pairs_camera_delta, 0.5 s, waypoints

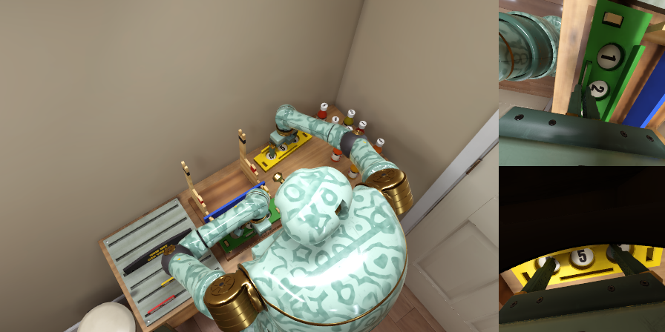R 138 -81 1644, 1 49 87, 77 -56 31, 104. L 23 220 1391, 0 50 87, -56 -72 42, 5. Base. Camera 2168, -1 -49 -87

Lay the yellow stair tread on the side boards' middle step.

R: position x=+0 y=-1 z=-2 rotation rx=-0.4 ry=+0.0 rz=+0.6 grip=-30 | L: rotation rx=-0.1 ry=+0.4 rz=-0.9 grip=+21 | base forward=+0 left=+0 turn_left=+0.0
